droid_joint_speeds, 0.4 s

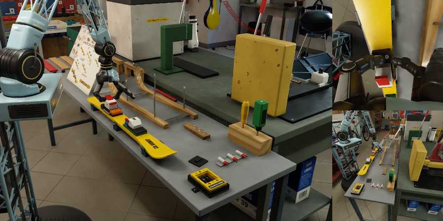R joints -53 30 -9 134 14 17 17, 382 321 79, 0 0 -100, 97 24 0, 16, tips 0 -21 158, 30 121 160, 0 18 160, -30 124 158. Torso joints 555. Base. Camera 432 -1310 722, 14 91 -40, 99 -16 0

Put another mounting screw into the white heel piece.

[-0.03, -0.08, -0.04, 0.00, -0.03, 0.07, 0.02, 0.89, 0.000, 0.000, 0.000, 0.000, -0.002, 0.002, 0.000, 0.000, 0.000, 0.000, 0.000, 0.000, 0.000, 0.000, 0.000, 0.000]
